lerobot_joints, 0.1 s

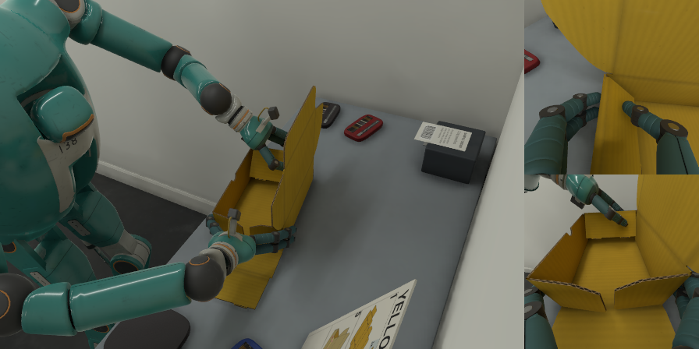R joints 47 41 -40 73 117 -55 11, 535 -75 38, 12 90 -43, 99 -14 0, 126, tips 0 -91 134, 12 89 136, -12 86 138. L joints 45 35 -42 102 12 -66 144, 597 117 55, 77 -13 -63, -13 -99 5, 28, tips 0 23 144, 12 -21 145, -12 -23 145. Torso joints 475. Base. Camera 741 -689 759, -20 72 -67, 98 20 -8
{"right_j1.pos": 47.3, "right_j2.pos": 41.0, "right_j3.pos": -39.7, "right_j4.pos": 72.9, "right_j5.pos": 117.5, "right_j6.pos": -54.6, "right_j7.pos": 11.1, "right_grip.pos": 100, "right_thumb_x.pos": 0.0, "right_thumb_y.pos": -91.1, "right_thumb_z.pos": 134.3, "right_index_x.pos": 11.5, "right_index_y.pos": 88.9, "right_index_z.pos": 136.2, "right_middle_x.pos": -11.5, "right_middle_y.pos": 86.2, "right_middle_z.pos": 138.5, "left_j1.pos": 45.4, "left_j2.pos": 35.3, "left_j3.pos": -41.8, "left_j4.pos": 102.4, "left_j5.pos": 12.3, "left_j6.pos": -65.9, "left_j7.pos": 144.0, "left_grip.pos": 23, "left_thumb_x.pos": 0.0, "left_thumb_y.pos": 23.3, "left_thumb_z.pos": 143.8, "left_index_x.pos": 11.5, "left_index_y.pos": -21.3, "left_index_z.pos": 145.1, "left_middle_x.pos": -11.5, "left_middle_y.pos": -23.3, "left_middle_z.pos": 145.2, "t1.pos": 474.5, "forward.pos": 0.0, "left.pos": 0.0, "turn_left.pos": 0.0}

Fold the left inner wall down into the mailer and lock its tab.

{"right_j1.pos": 47.4, "right_j2.pos": 41.1, "right_j3.pos": -39.6, "right_j4.pos": 73.0, "right_j5.pos": 117.4, "right_j6.pos": -54.5, "right_j7.pos": 11.1, "right_grip.pos": 100, "right_thumb_x.pos": 0.0, "right_thumb_y.pos": -90.1, "right_thumb_z.pos": 134.6, "right_index_x.pos": 11.5, "right_index_y.pos": 88.2, "right_index_z.pos": 136.8, "right_middle_x.pos": -11.5, "right_middle_y.pos": 86.3, "right_middle_z.pos": 138.4, "left_j1.pos": 44.5, "left_j2.pos": 35.5, "left_j3.pos": -42.9, "left_j4.pos": 102.4, "left_j5.pos": 8.8, "left_j6.pos": -64.5, "left_j7.pos": 144.7, "left_grip.pos": 10, "left_thumb_x.pos": 0.0, "left_thumb_y.pos": 12.3, "left_thumb_z.pos": 141.3, "left_index_x.pos": 11.5, "left_index_y.pos": -13.9, "left_index_z.pos": 143.6, "left_middle_x.pos": -11.5, "left_middle_y.pos": -17.3, "left_middle_z.pos": 144.7, "t1.pos": 474.0, "forward.pos": 0.1, "left.pos": 0.2, "turn_left.pos": 0.0}
